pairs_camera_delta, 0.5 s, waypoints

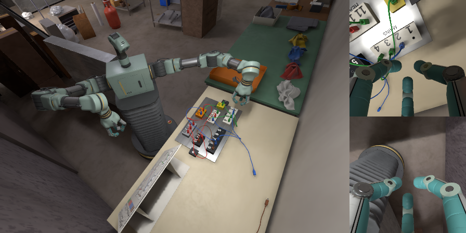R -317 78 880, 11 59 80, -96 27 -7, 23, tips 0 -19 146, 17 9 147, -17 10 147. L 412 -96 989, 9 61 79, 56 -69 47, 23, tips 0 20 146, 17 -10 147, -17 -10 147. Base. Camera 947, -10 -59 -80

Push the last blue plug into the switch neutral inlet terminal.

R: position x=+9 y=-1 z=+0 rotation rx=+0.0 ry=-0.4 rz=+0.3 grip=+1 thumb thumb_x=+0 thumb_y=+0 thumb_z=+0 index index_x=+0 index_y=+0 index_z=+0 middle middle_x=+0 middle_y=+0 middle_z=+0 | L: position x=+9 y=+3 z=+5 rotation rx=+0.0 ry=-0.4 rz=+0.3 grip=+1 thumb thumb_x=+0 thumb_y=+0 thumb_z=+0 index index_x=+0 index_y=+0 index_z=+0 middle middle_x=+0 middle_y=+0 middle_z=+0 | base forward=+21 left=+114 turn_left=+0.3
